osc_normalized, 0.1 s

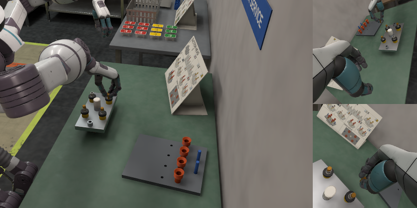R 589 144 207, 1 1 -100, 94 33 1, 3, tips 21 46 153, 34 68 155, 9 70 154. L 452 578 303, 0 0 -100, -71 71 0, 50, tips 21 -23 153, 30 -93 155, 6 -94 154. Base. Camera 888 -952 981, -6 81 -59, 99 12 6

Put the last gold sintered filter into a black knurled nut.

[-0.105, 0.102, -0.003, -0.012, -0.002, -0.062, 1.00, 0.000, 0.000, 0.000, 0.000, 0.000, 0.000, 0.000, 0.000, 0.000, 0.000, 0.000, 0.000, 0.000, 0.000, 0.000, 0.17, 0.000, 0.000, 0.000, 0.000, 0.000, 0.000, 0.000, 0.000, 0.000, 0.000, 0.000, 0.000]
